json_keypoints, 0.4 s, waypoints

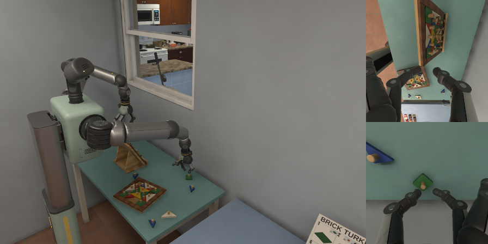R 670 -82 70, 16 11 -98, -25 97 6, 23, tips 0 -21 145, 23 103 129, 0 20 147, -23 102 129. L 420 263 344, 0 0 -100, 100 0 0, 23, tips 0 22 145, 23 -103 129, 0 -19 146, -23 -101 131. Base. Camera -247 -1268 1091, 54 73 -41, 80 -59 1
{"right": {"points": [650.7, -94.2, 188.0, 675.6, -102.3, 68.9, 664.8, -60.7, 71.6], "thumb": [0.0, -21.0, 145.3], "index": [23.0, 102.6, 129.0], "middle": [0.0, 19.8, 146.8], "ring": [-23.0, 102.2, 129.3]}, "left": {"points": [420.1, 263.9, 464.0, 441.4, 263.4, 344.0, 398.0, 263.2, 344.1], "thumb": [0.0, 21.7, 144.7], "index": [23.0, -103.0, 128.7], "middle": [0.0, -19.4, 146.2], "ring": [-23.0, -100.9, 130.7]}, "base": [0.0, 0.0, 0.000]}

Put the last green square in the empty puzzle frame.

{"right": {"points": [665.0, -98.7, 176.1, 691.3, -106.7, 57.3, 680.1, -64.9, 59.9], "thumb": [0.0, -21.2, 145.2], "index": [23.0, 103.0, 128.5], "middle": [0.0, 19.3, 146.7], "ring": [-23.0, 101.8, 129.1]}, "left": {"points": [419.9, 263.6, 463.7, 441.3, 263.2, 343.6, 397.5, 263.0, 343.8], "thumb": [0.0, 21.3, 144.6], "index": [23.0, -103.4, 128.1], "middle": [0.0, -19.2, 146.2], "ring": [-23.0, -102.6, 129.6]}, "base": [0.0, -0.2, 0.000]}
